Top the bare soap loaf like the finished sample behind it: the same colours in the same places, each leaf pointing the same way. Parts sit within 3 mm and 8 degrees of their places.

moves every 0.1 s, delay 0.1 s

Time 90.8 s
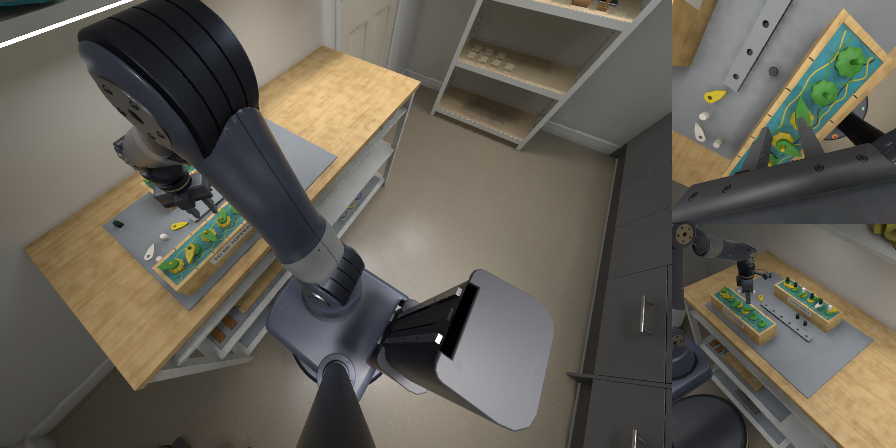C562 R398638328500600500590500543047e460531298

R450508482500465500500
R452512483500465500500
R454514484500465501500
R454517484500464501500
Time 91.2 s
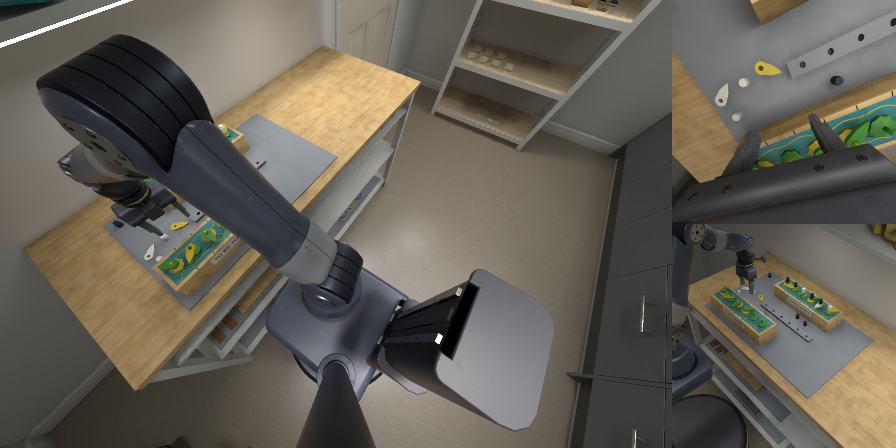C562 R379642321501600500562499579070e448537298

R454521484500465501500
R454525484500466500500
R458528486499470500500
R466530489499476501500
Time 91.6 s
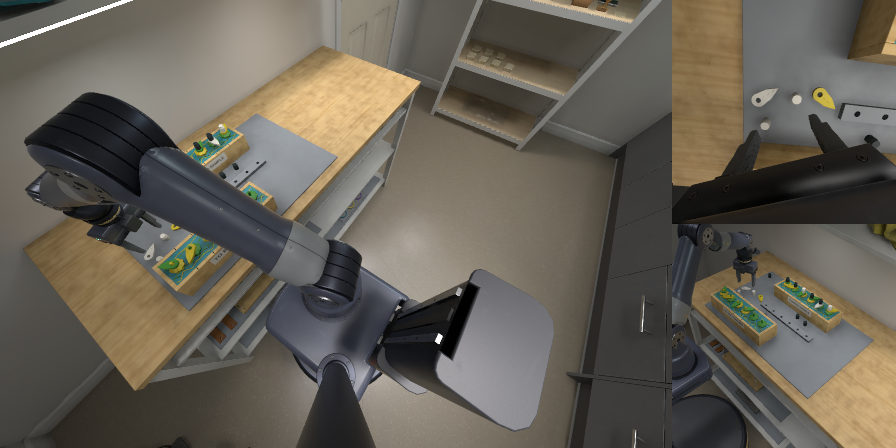C562 R357653314501600500510500600070e428553297

R480526493500486501500
R492518496500495501500
R498509499500499501500
R500503501
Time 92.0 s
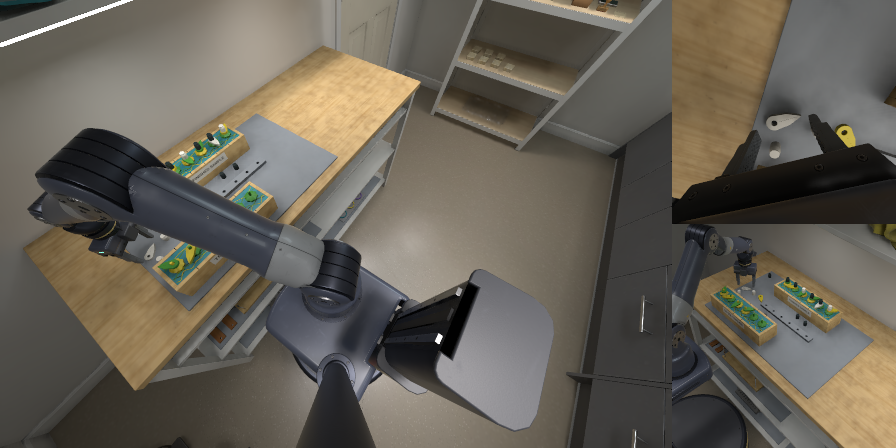C562 R351662311501600500496500600070e422560297

hold
hold
hold
hold
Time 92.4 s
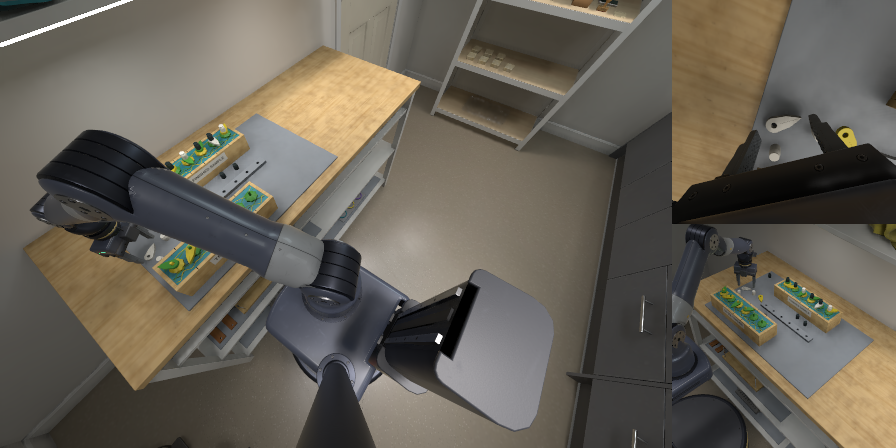C562 R351662312500600500496500600070e421560297

R502498500
hold
hold
hold
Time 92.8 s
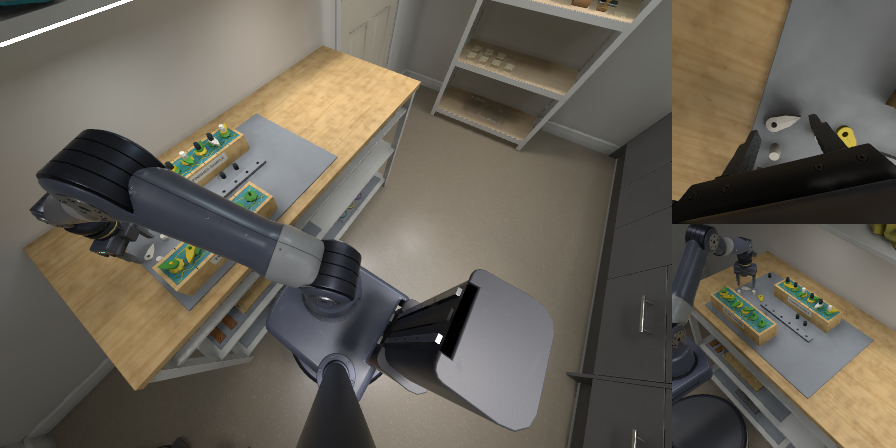C562 R351662312500600500497500600070e422560297

R502508500
R502516500
R501515501
R501508501500500500481
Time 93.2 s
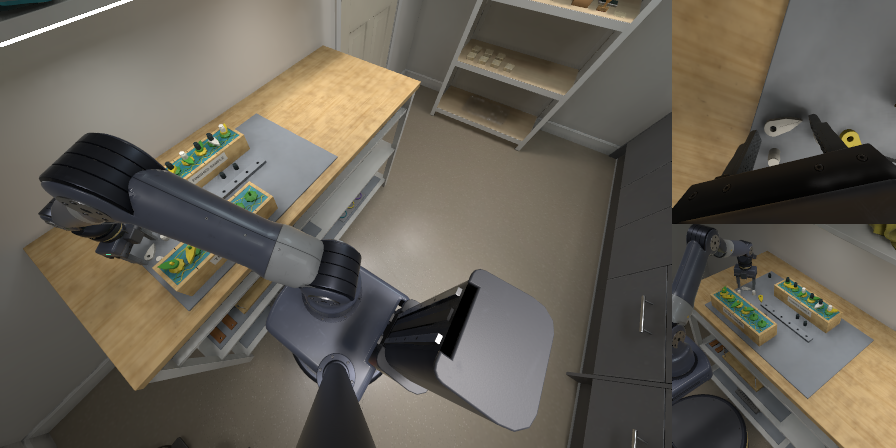C562 R351667312501600500497500600070e420562297

hold
hold
hold
R501498500
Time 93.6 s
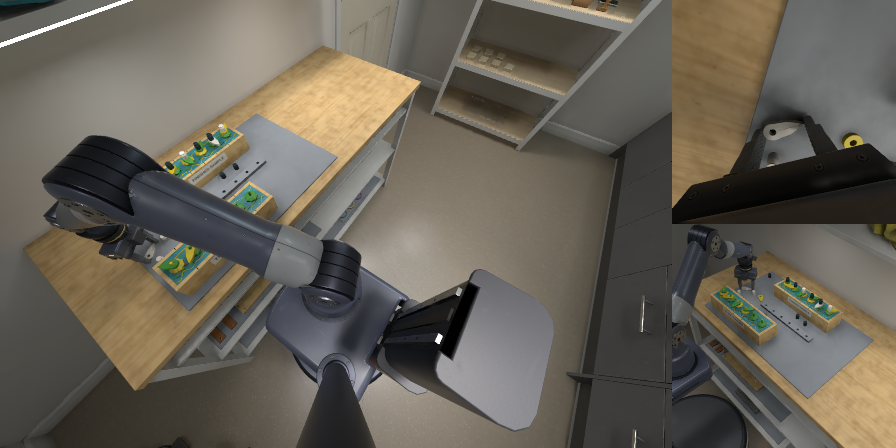C562 R351668312501600500497500600056e420563297

R501492500
R503482501500502500500
R513469504500513500500
R524460508500525500500
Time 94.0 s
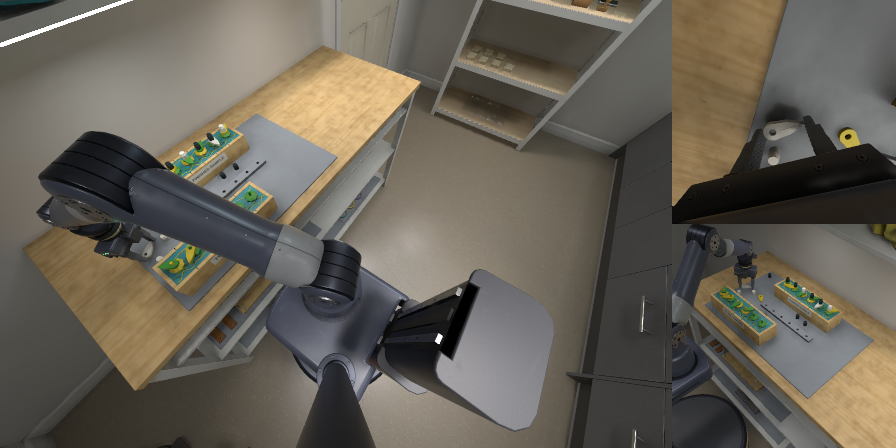C562 R353661312501600500505500600056e424558297

R532462512500532500500
R537470513500535500500
R539476514500536500500
R539480514500537500500
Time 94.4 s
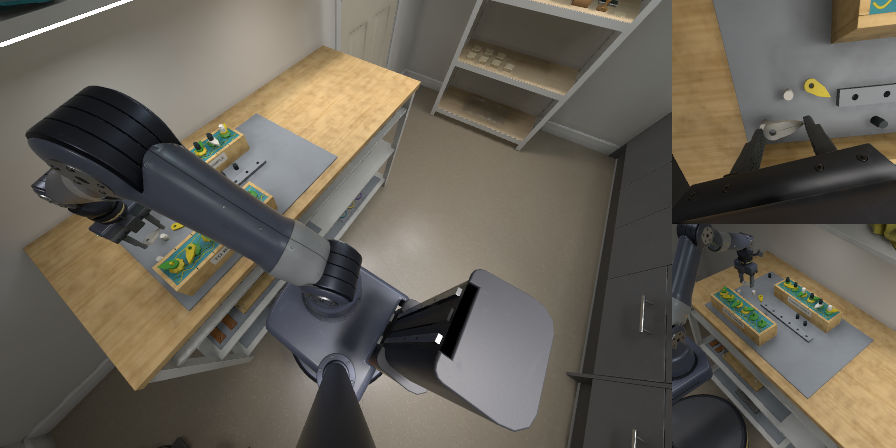C562 R367647318500600500553500585056e437545298

R538484514500537500500
R538486513500537499500
R537487513500536499500
R537489514500536500500
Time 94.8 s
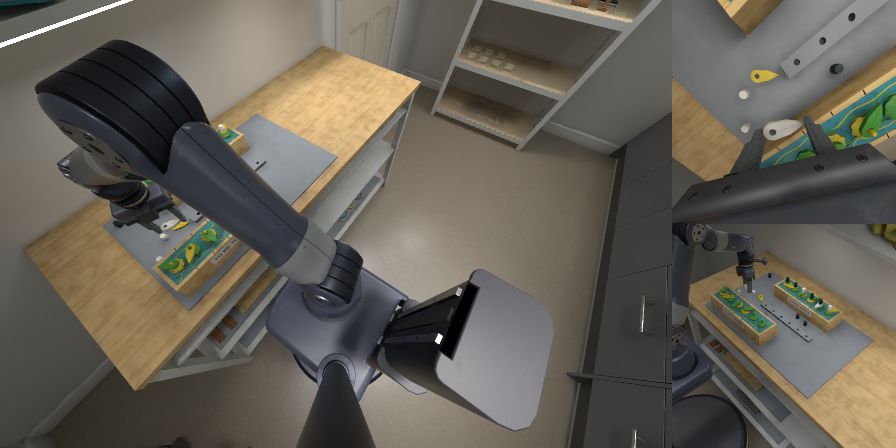C562 R383641324500600500590500544056e450536298

R538490514500536500500
R539491514500536500500
R541492515500536499500
R544493516500537499500
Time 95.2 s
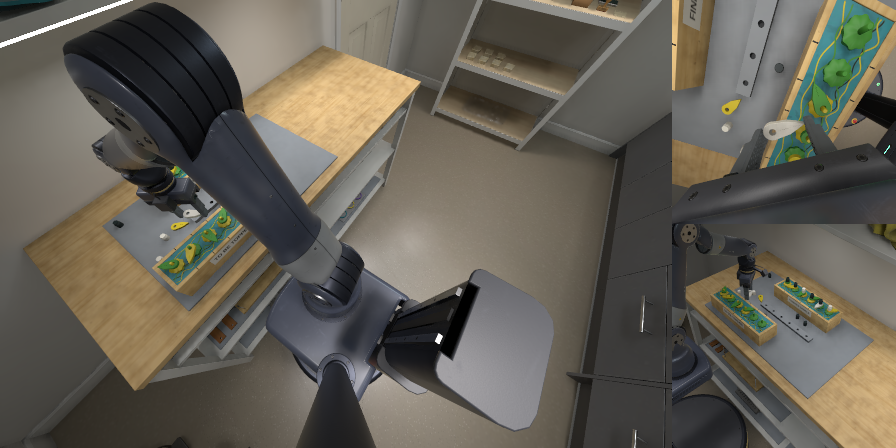C562 R398638329500600500600500498056e459532298

R547495517500535500500
R548499517500532500500
R540505515500523499500
R528509510500513499500
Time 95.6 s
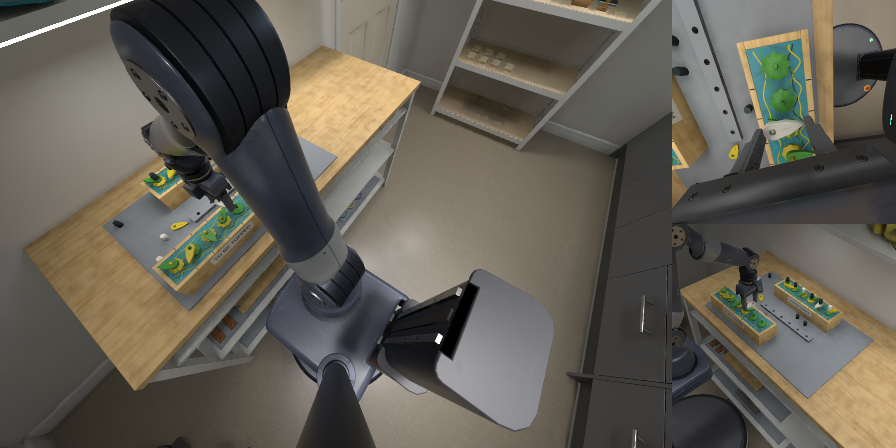C562 R417637336500600499587500450056e471528297

R515507505501506500500
R505502502
hold
hold
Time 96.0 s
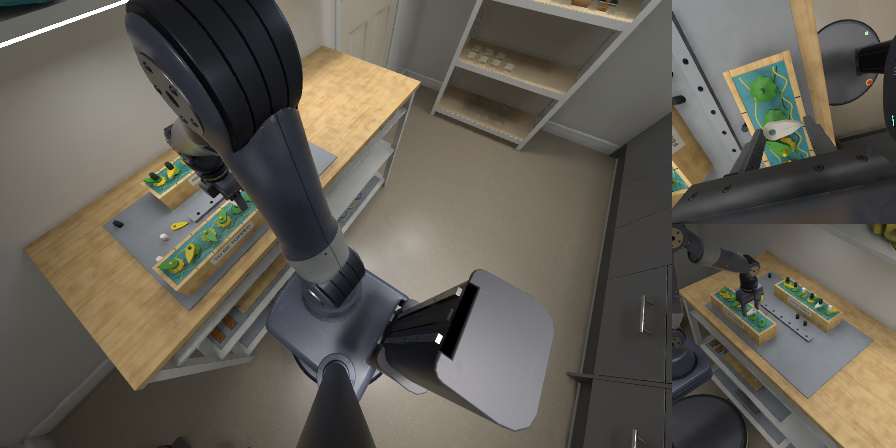C562 R423639338500600500582500443056e474527297

hold
hold
R500500500
R499500500
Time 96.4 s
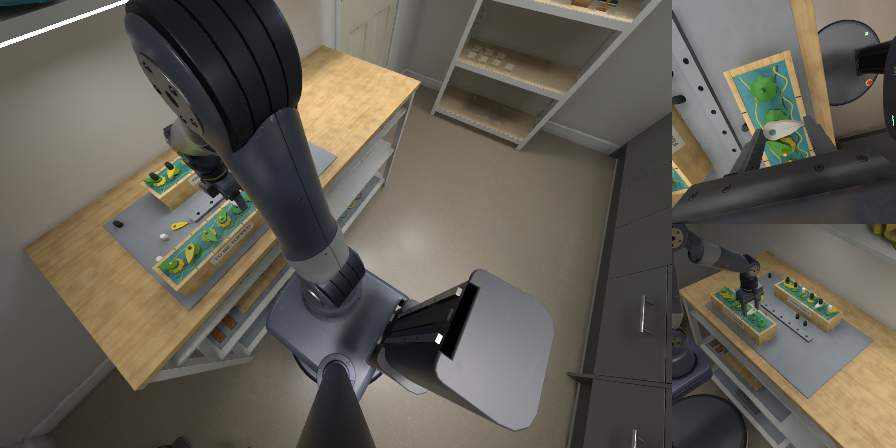C562 R423639338500600500582500443056e473527297

hold
hold
R501500500
hold
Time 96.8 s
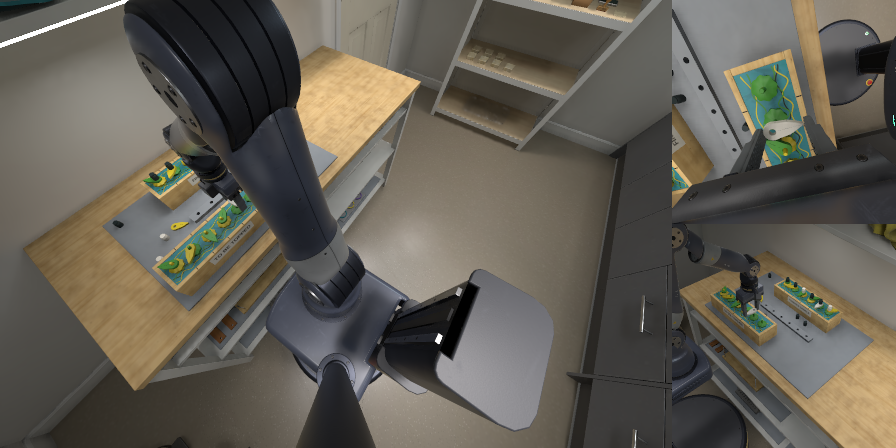C562 R422639338500600500582500443056e473527297

hold
hold
hold
hold
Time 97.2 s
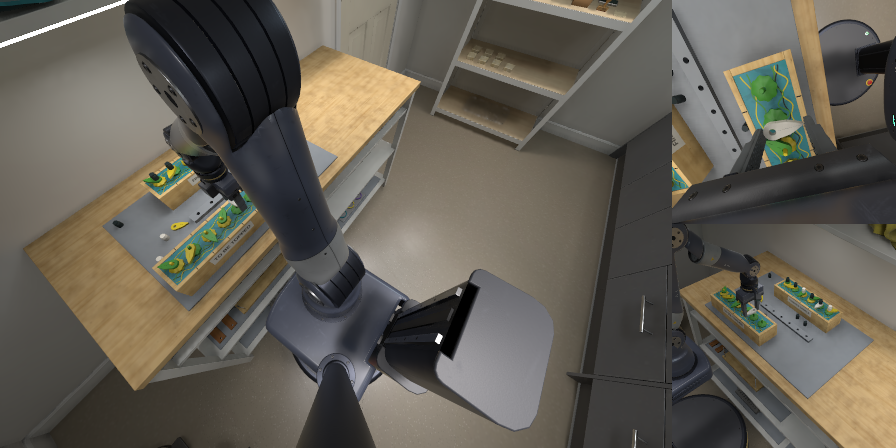C562 R422639338500600500582500443056e473527297

R500504499
R500509499
R500511499
R500510500
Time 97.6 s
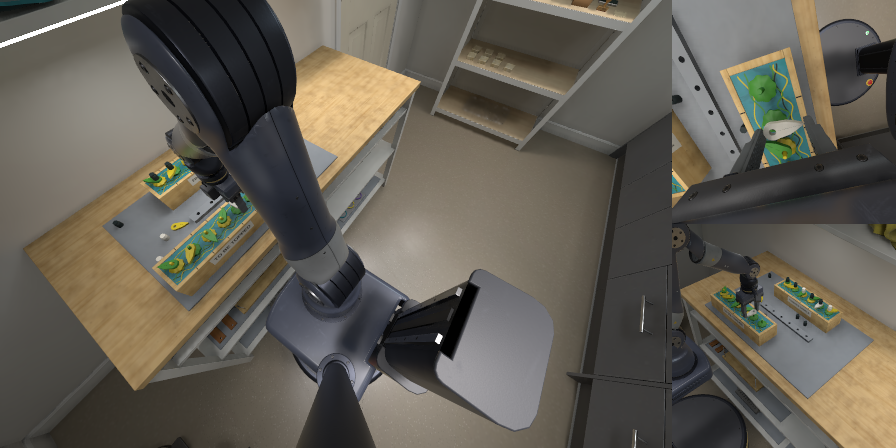C562 R422642338500600500582500443056e472528298

R501506500
hold
hold
R501505500
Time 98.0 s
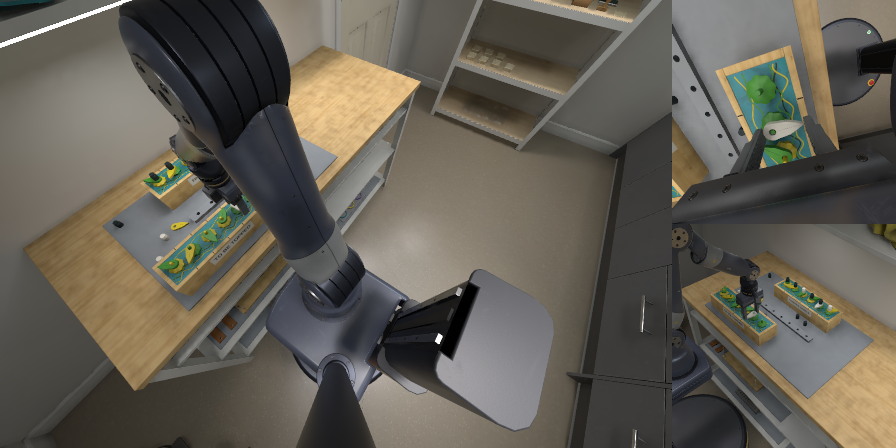C562 R422644338500600500582500443056e471528299

R501509500
R501508500
R500504500500501500511
hold
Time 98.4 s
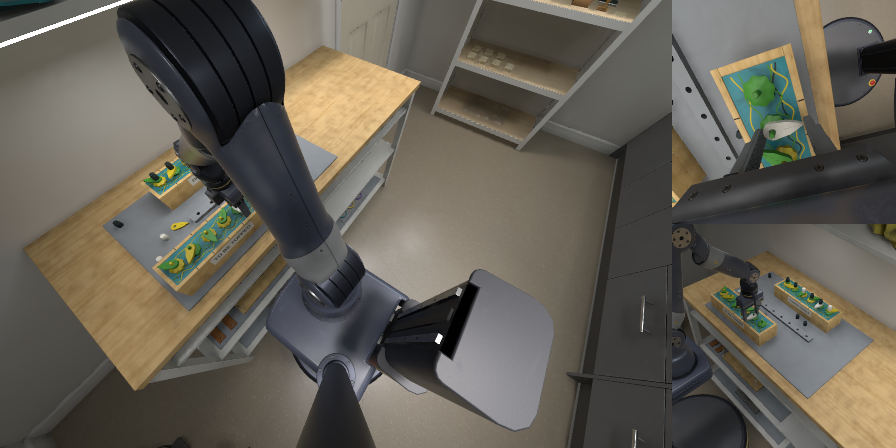C562 R422647338500600500582500443056e469529300

hold
hold
R501499500
R501492500
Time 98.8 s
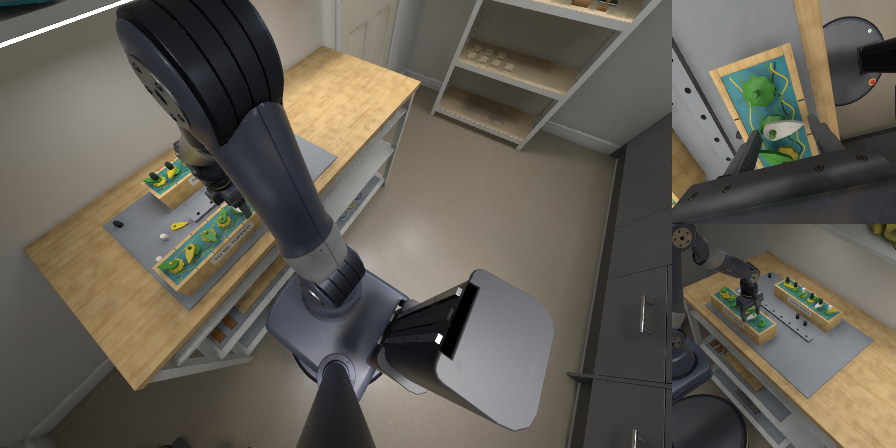C562 R422647338500600500582500443067e469529301

R497485500
R479481499500504500500
R458483497500509500473
R443491496500514500500
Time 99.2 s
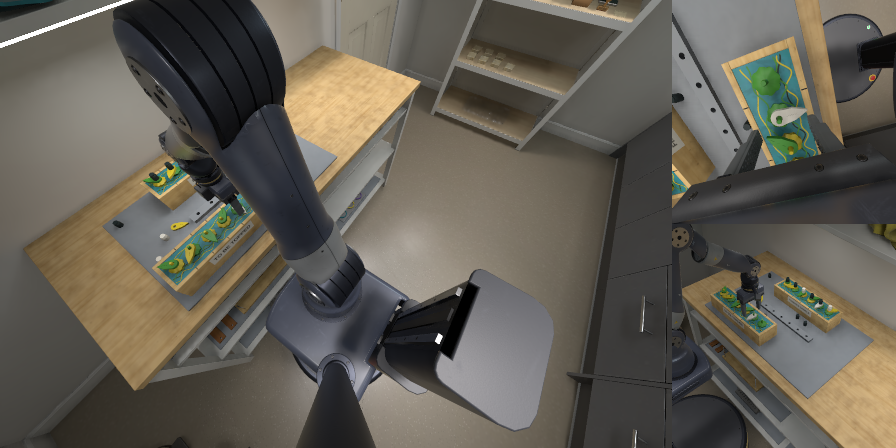C562 R416641338500600500579500439066e469529299

R437500495500517500500
R434508495500519500500
R435513495500519501500
R437520496500519501500
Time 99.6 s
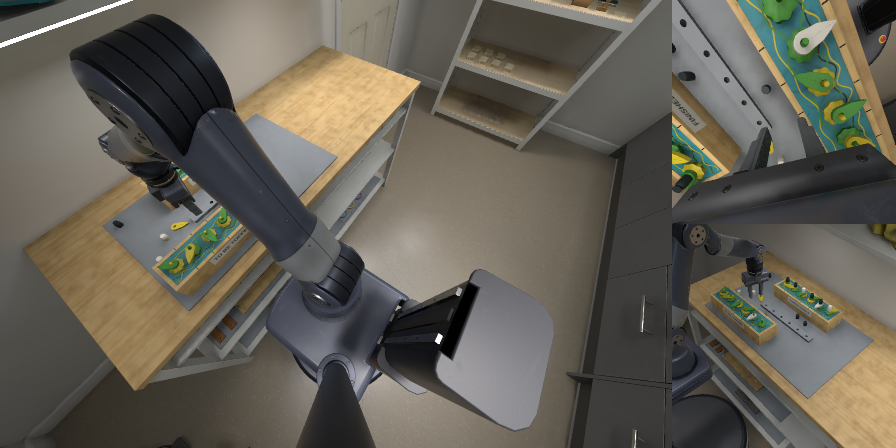C562 R389642336501600500561500421040e454535302

R442526496500518501500
R453533497500515501500
R465536498500512501500
R481531499500507501500
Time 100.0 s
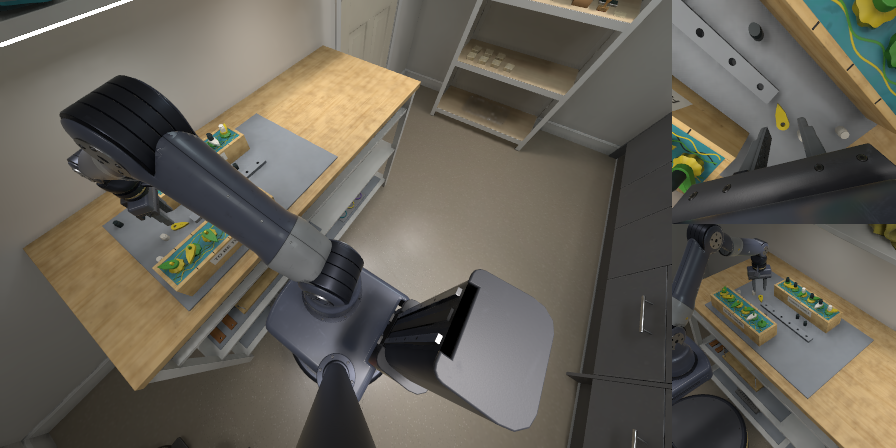C562 R364656334501600500538500408040e431553307

R492522500
R499511500
hold
hold
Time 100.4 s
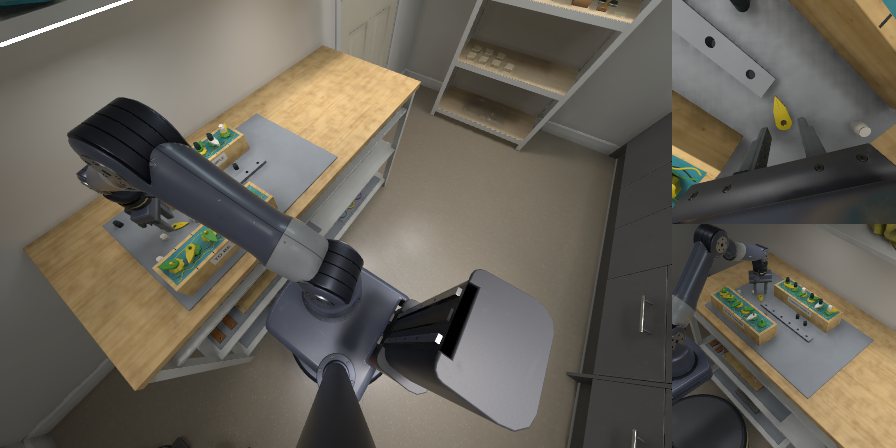C562 R362662333500600500536500407040e428557308

hold
hold
hold
hold
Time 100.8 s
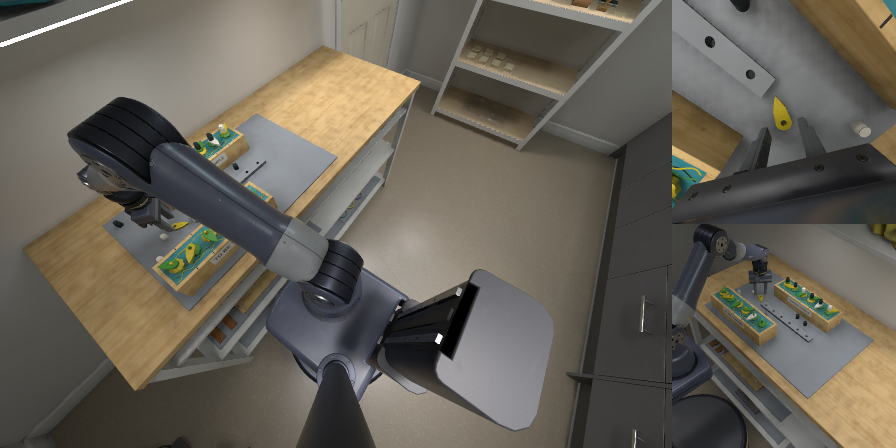C562 R362662334500600500536500407040e428557308

R502499500
hold
hold
R501508500
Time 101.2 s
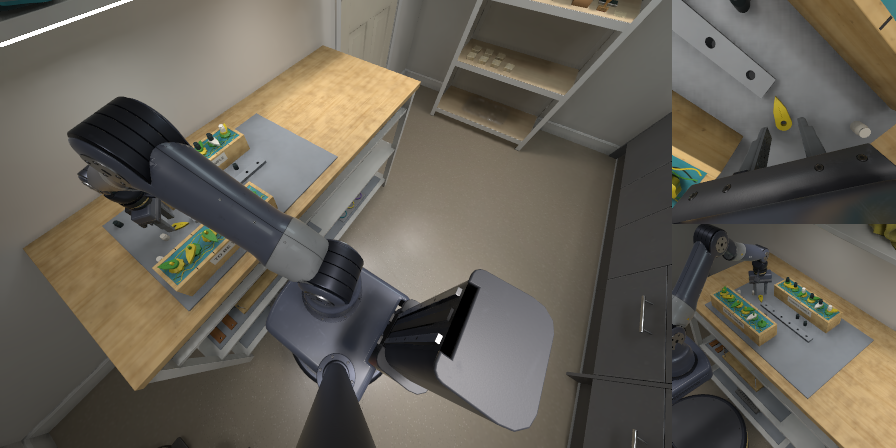C562 R362662334500600500536500407040e428557308

R501516500500501500500
R502515500
R502508500500500500481
hold
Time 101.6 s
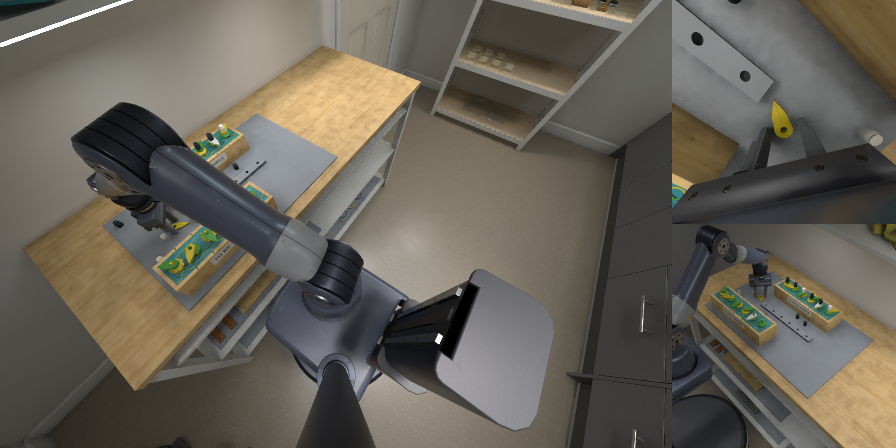C562 R362668334500600500536500407040e426559308

hold
hold
R501498500
R501491500
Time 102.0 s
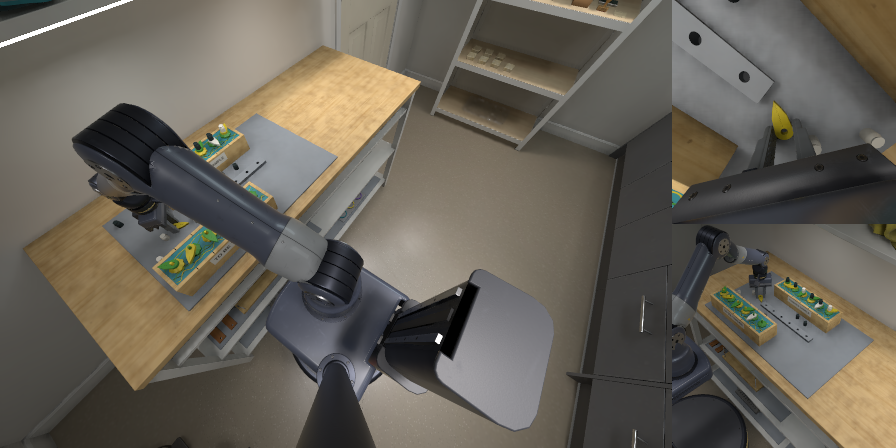C562 R362668334500600500536500407025e426560308

R502482501500499500495
R511469503500491500500
R522460506500482500500
R535459509500475500500
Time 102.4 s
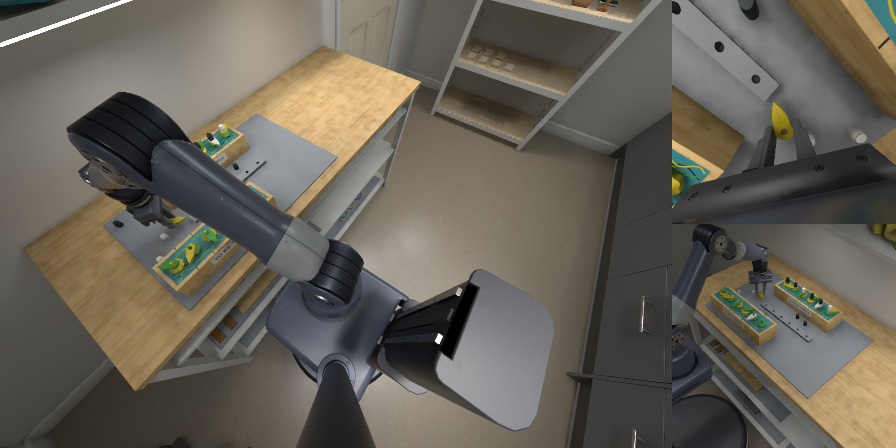C562 R365658334500600500544500410025e429555308

R545464512499470500500
R549471513499467500500
R551476514500466500500
R551481514500466499500
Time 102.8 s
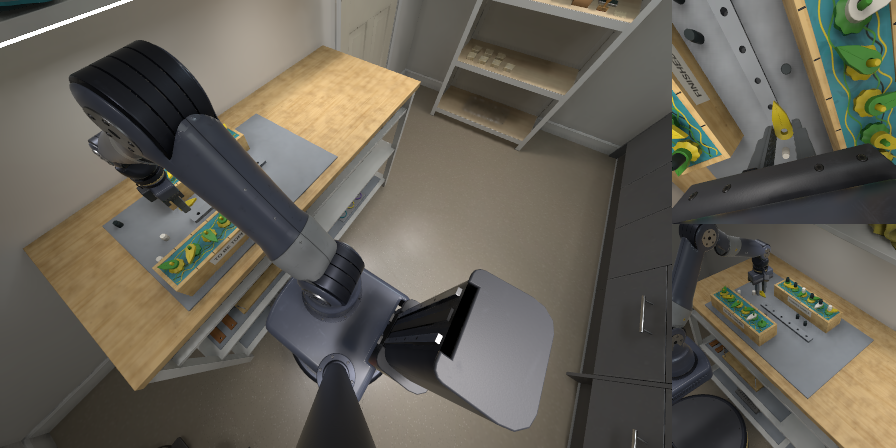C562 R387643340499600500583500444025e449539306

R551484514500466499500
R553486515500466499500
R555488515500467500500
R555493515500471500500
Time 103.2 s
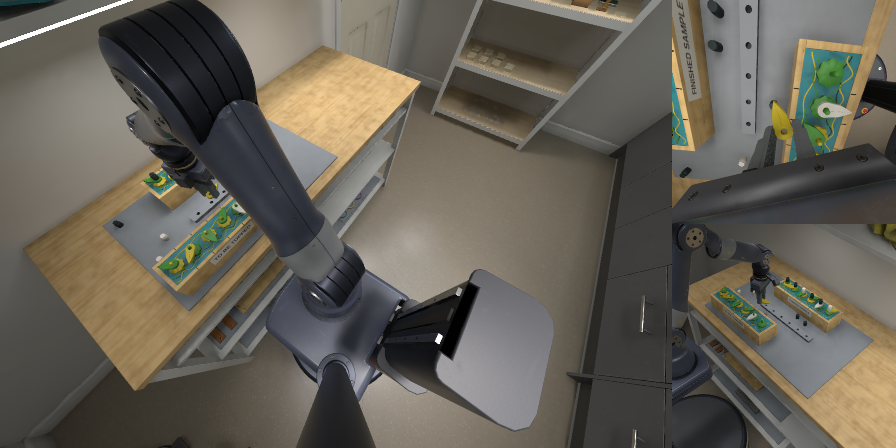C562 R406637346500600500599500485025e460533305

R552498514500475499500
R540504511501483499500
R527509508501491500500
R514508504
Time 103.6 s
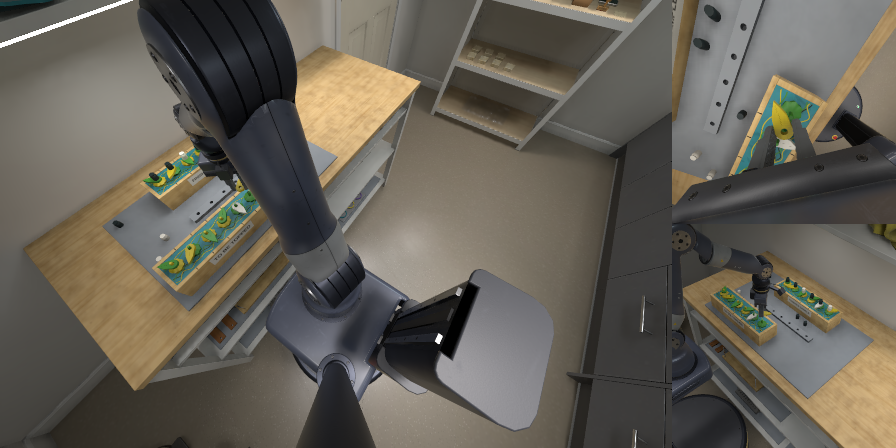C562 R425638351500600500599500517025e472529303

hold
hold
R500499500
hold
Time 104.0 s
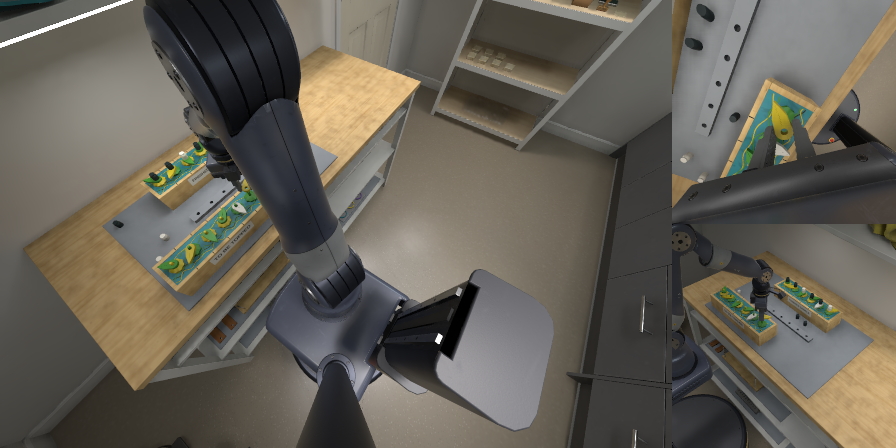C562 R428639352500600500598500518025e473529303

hold
R500500500
hold
R500500500
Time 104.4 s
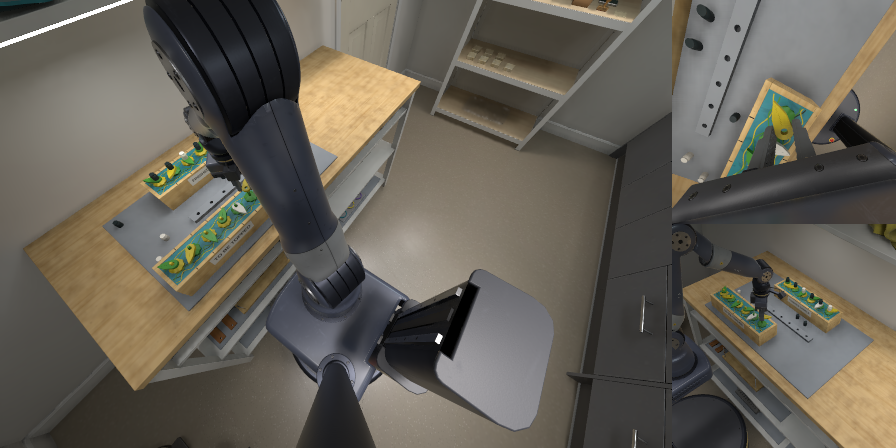C562 R427639352500600500598500518025e473529303

hold
hold
hold
hold
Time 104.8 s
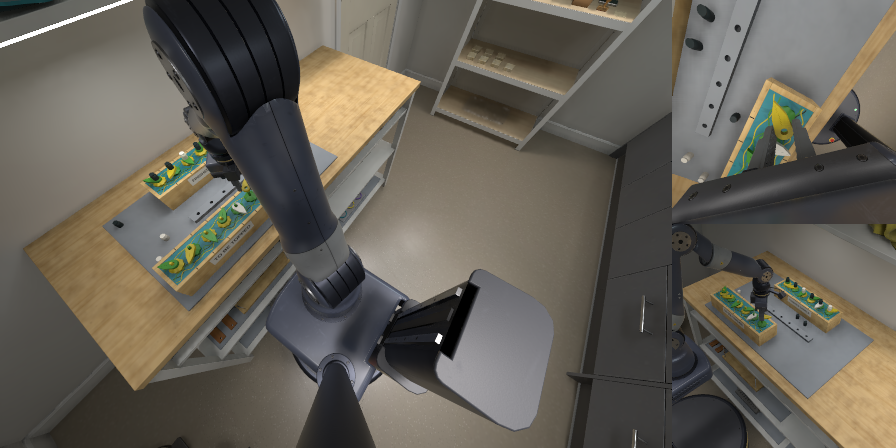C562 R427639352500600500598500518025e473529303

hold
R500504500500501500500
R500509501
R500511501
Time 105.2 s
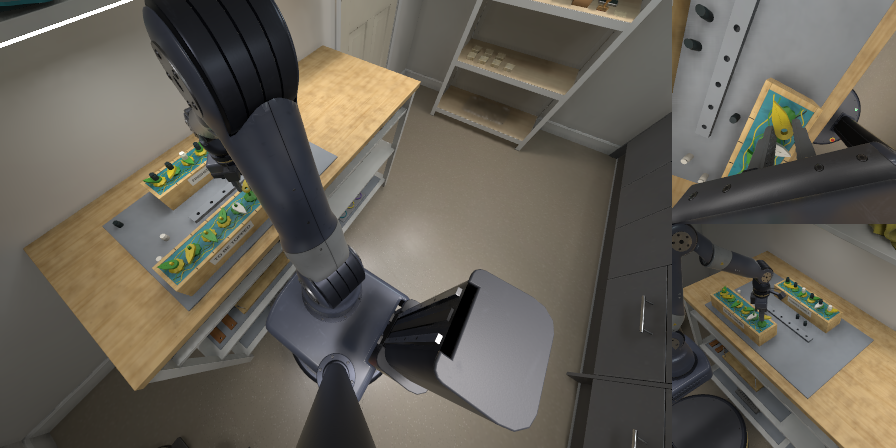C562 R427640352500600500599500517025e472529304

R501510500
R501505500
hold
R500500500
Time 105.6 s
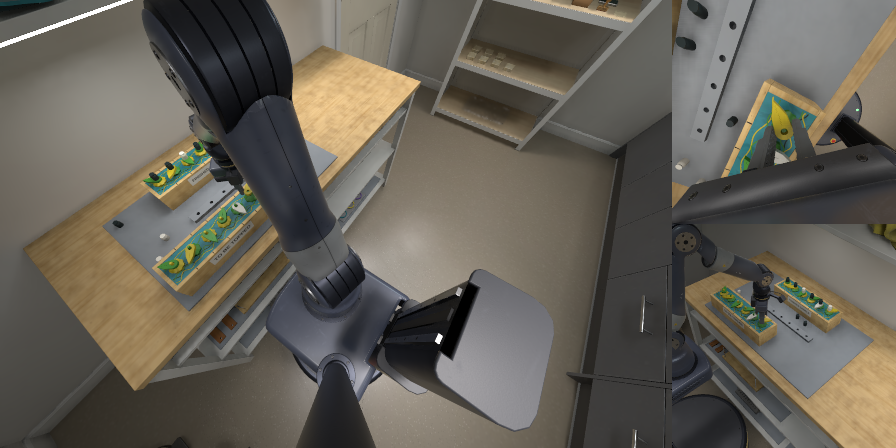C562 R427644352500600500599500517025e470530305

hold
hold
hold
R501504500
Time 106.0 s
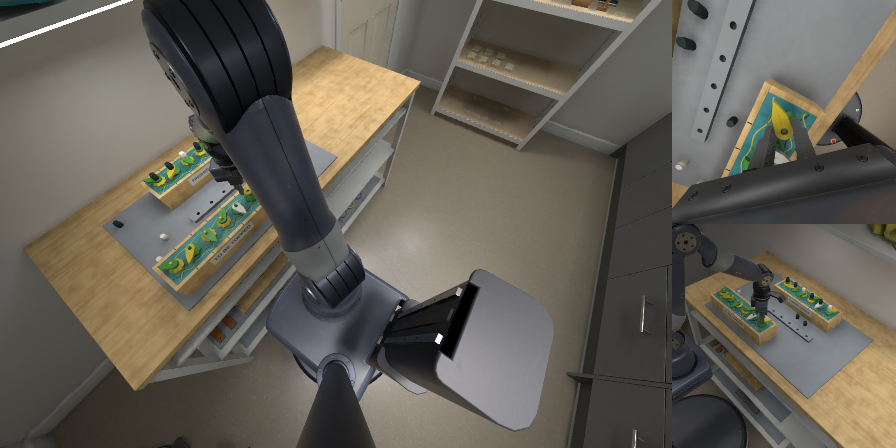C562 R427644352500600500599500517025e470530306

R501509500
R501508500
R500504500500500500511
hold
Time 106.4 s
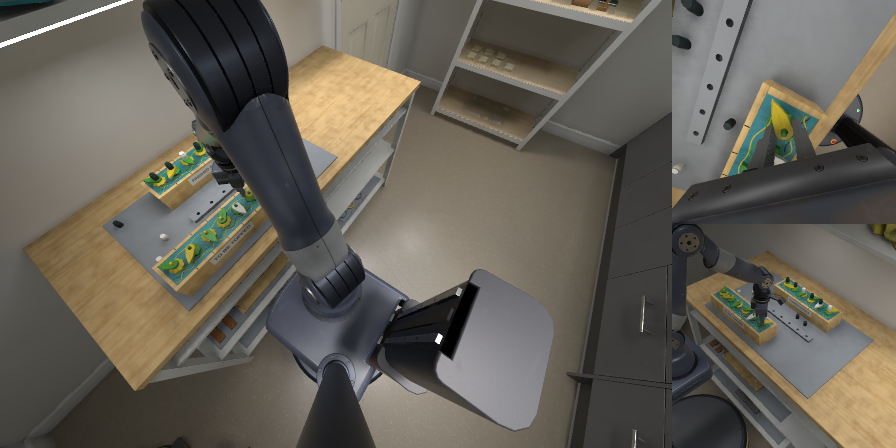C562 R427647352500600500599500517025e469531307

hold
R501500500
R501499500
R501492500
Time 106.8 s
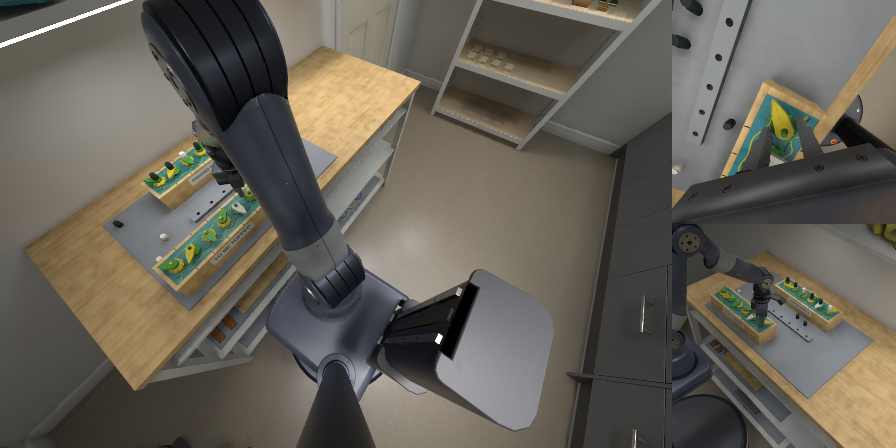C562 R427647352500600500599500517036e469531307

R498484499
R484476498501497501500
R467473495501492502497
R451479493501488504500
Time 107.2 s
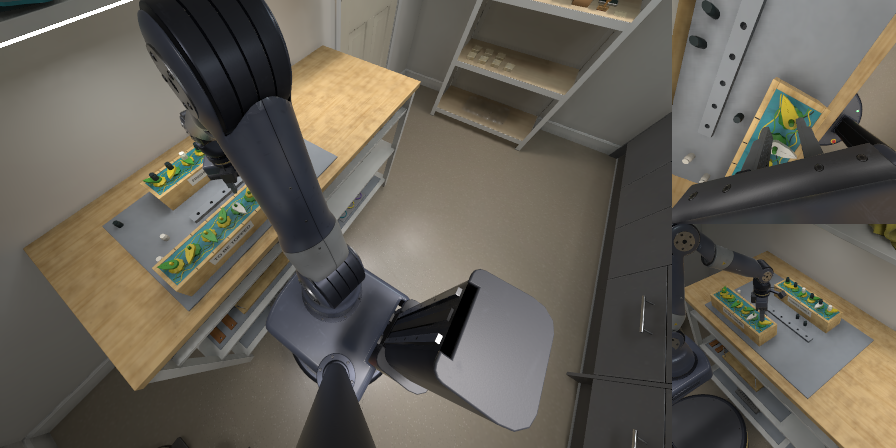C562 R420638351499600501597501523033e470530303

R443490492502487505500
R439498491503485504500
R438502490503484505500
R438506491504483506500
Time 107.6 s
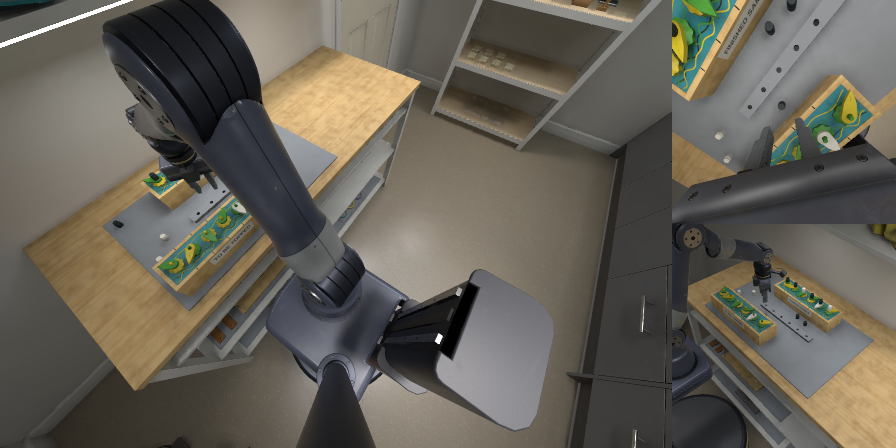C562 R397635348493600503591505541033e462532304

R438509491504482506500
R438511491505482505500
R438512492505482505500
R439513492506482505500
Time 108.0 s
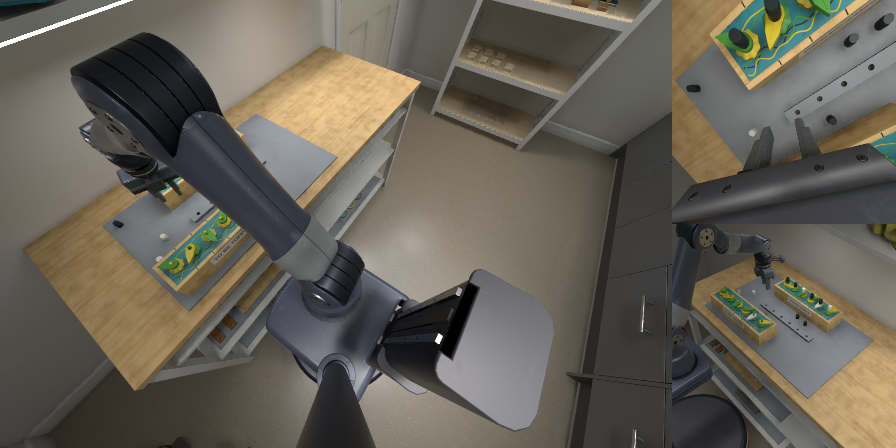C562 R370639344485599507577507564033e447540306

R440515492506482505500
R440516491506482505500
R441517492506484505500
R442519492506485505500
